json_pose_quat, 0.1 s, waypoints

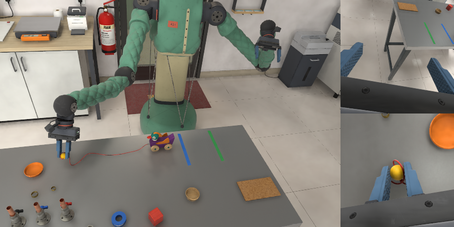R 1110 -519 57, 48 -7 -88, -14 -99 0, 23. L 576 462 274, 87 -14 -47, -13 -99 5, 110. Camera 1817 -162 899, -76 7 -64, 3 100 7
{"right": {"position": [1.110, -0.519, 0.057], "rotation": [0.019, 0.966, -0.069, 0.249], "gripper": 0.023}, "left": {"position": [0.576, 0.462, 0.274], "rotation": [0.055, 0.857, -0.042, 0.511], "gripper": 0.110}}

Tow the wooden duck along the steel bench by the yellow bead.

{"right": {"position": [1.113, -0.503, 0.027], "rotation": [0.018, 0.966, -0.068, 0.249], "gripper": 0.000}, "left": {"rotation": [0.054, 0.856, -0.043, 0.512]}}
